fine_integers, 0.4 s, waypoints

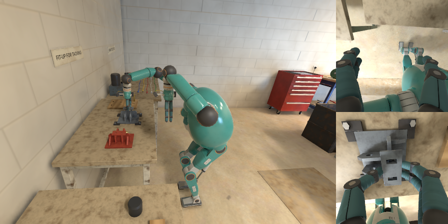R 606 -57 98, 1 -8 -100, 1 -100 8, 33, tips 0 -25 144, 12 25 146, -12 25 146. L 335 307 224, 0 0 -100, 0 -100 0, 126, tips 0 75 145, 12 -74 147, -12 -74 147. Base. Camera 436 1115 619, -12 -90 -43, -99 10 5
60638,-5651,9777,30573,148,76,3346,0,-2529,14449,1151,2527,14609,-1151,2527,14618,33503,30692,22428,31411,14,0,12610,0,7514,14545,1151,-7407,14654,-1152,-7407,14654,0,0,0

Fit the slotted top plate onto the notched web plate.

60553,-5472,8839,30413,48,184,1851,0,601,12983,1151,-12,13686,-1151,-57,13696,33503,30717,22444,31411,15,2,12610,0,7514,14544,1152,-7407,14654,-1152,-7407,14654,7,-9,-1
